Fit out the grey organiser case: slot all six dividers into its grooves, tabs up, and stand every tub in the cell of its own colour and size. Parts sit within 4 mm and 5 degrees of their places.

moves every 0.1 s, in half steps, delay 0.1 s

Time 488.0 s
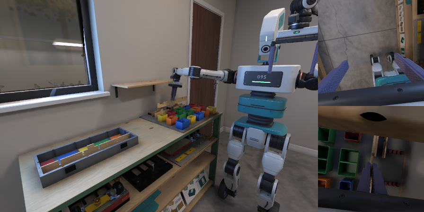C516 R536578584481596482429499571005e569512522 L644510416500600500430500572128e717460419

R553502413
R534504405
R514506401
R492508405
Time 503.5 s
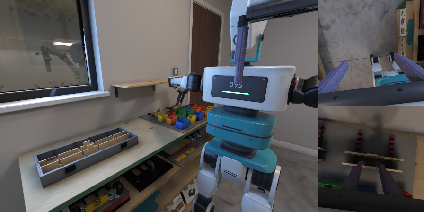C516 R551594615476594524571500571046e531529533 L559510325500600500428500569128e632460331

R496518504
hold
hold
R500500500500500500474
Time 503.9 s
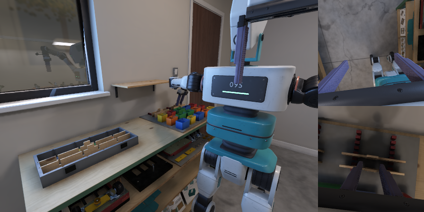C516 R550596615476594524571500571046e531530533 L559510325500600500428500569128e632460331

hold
hold
hold
hold
hold
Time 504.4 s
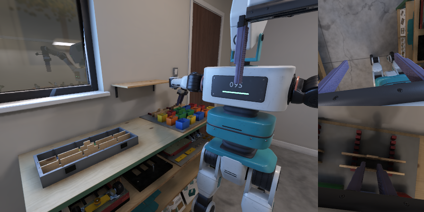C516 R550596615476594524571500571031e531530533 L559510325500600500428500569128e632460331

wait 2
R500484500
R500468500
R498454500
R498446498e498476502
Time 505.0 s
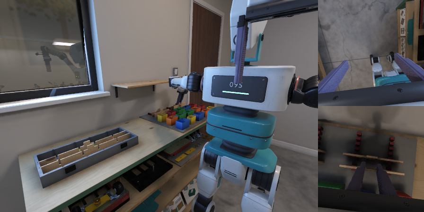C516 R550590615476594524571500571031e530528533 L559510325500600500428500569128e632460331

R500434496e496472500
R499430488e488476497
R496450465500498500500e467486488
R494476443
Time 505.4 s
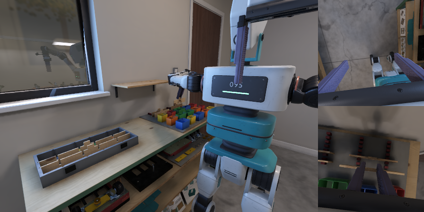C516 R550576610476594524570500571031e526523532 L559510325500600500428500569128e632460331

R488490420500496500500
R484496404498492500500
R477498397498490500500
R471498394496490500500
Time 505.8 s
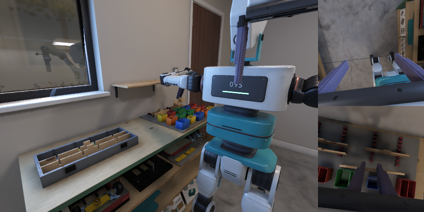C516 R546575592474594524567499574031e510523524 L559510325500600500428500569128e632460331

R465498396496488500500
R458500399498486500500
R454500401498486500500
R450500402496486500500
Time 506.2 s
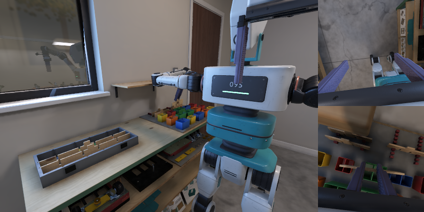C516 R536575567472594521559499581031e495522512 L559510325500600500428500569128e632460331

R448500404496484500500
R443498408498484500500
R439498409498484500500
R437500409498482500500
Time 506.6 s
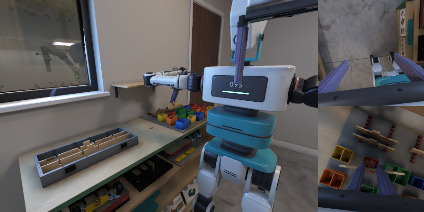C516 R523574547470594517549500587031e483521495 L559510325500600500428500569128e632460331

R437502413498482500500e458468399
R435502415498482500500e467442388
R430498416498482500500e480432379
R430498418498480500500e487454376
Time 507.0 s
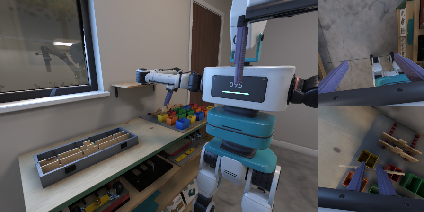C516 R508574528468594513537500593031e476510471 L559510325500600500428500569128e632460331

R428500420498480500500
R428500420500480500500
R428500420500478500500
R428500420498478500500
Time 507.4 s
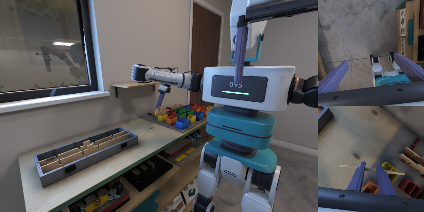C516 R494574513467594508523499597031e477509443 L559510325500600500428500569128e632460331

R428500420498476500500
R426502420500474502500
R426502420500472502500
R428500420498472500500
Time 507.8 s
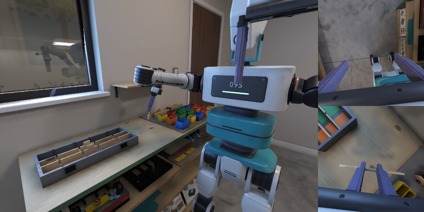C516 R478575495466594502504500600031e485511420 L559510325500600500428500569128e632460331

R428500420498470500500
R428502420498468502500
R428502420500466502500
R428500422500464502500
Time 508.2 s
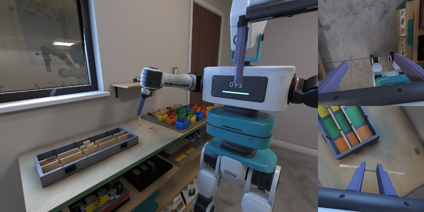C516 R462575477467594493480500598031e494513407 L559510325500600500428500569128e632460331

R432502424498464502500
R435502429498464500500
R439502431500464500500
R442502436500466502500
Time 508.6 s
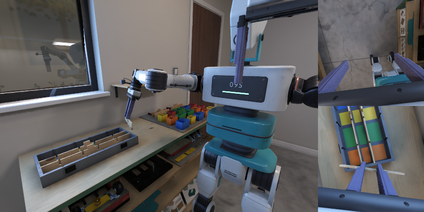C516 R445576459471594483451501587031e498514403 L559510325500600500428500569128e632460331

R444502440500466502500
R450504444498466502500
R458510455498472500500
R469516469496480498500
